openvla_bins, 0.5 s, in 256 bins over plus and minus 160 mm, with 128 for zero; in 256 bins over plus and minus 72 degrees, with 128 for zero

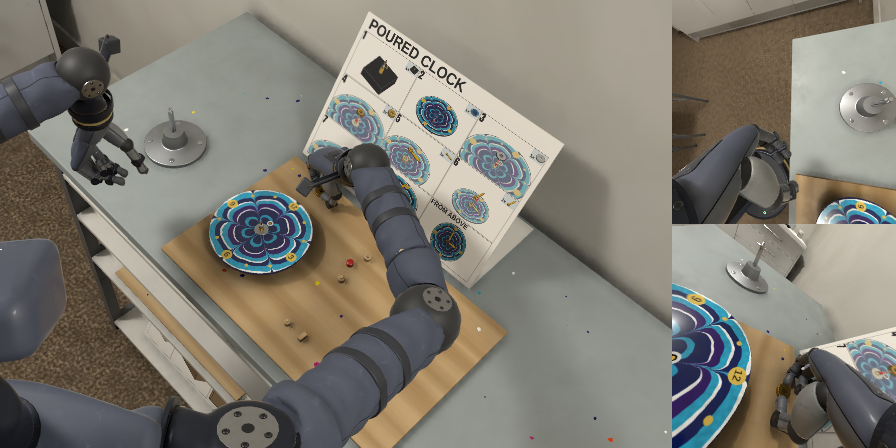R -27 -57 1418, -8 56 82, -45 -76 47, 8, tips 18 30 106, 18 62 108, 6 44 67, -10 40 59, -21 40 54. L -337 -86 1239, 52 57 64, 85 -22 -49, 32, tips 15 -23 124, 24 -70 125, 6 -70 125, -10 -41 66, -22 -39 60. Base. Camera 1112, 6 -59 -80

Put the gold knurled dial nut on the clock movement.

129 123 121 128 128 128 0 128 128 128 128 128 128 128 128 126 128 128 127 128 129 126 128 128 128 128 128 128 86 128 128 128 128 128 128 128 128 128 128 128 128 128 128 128 128 128 128
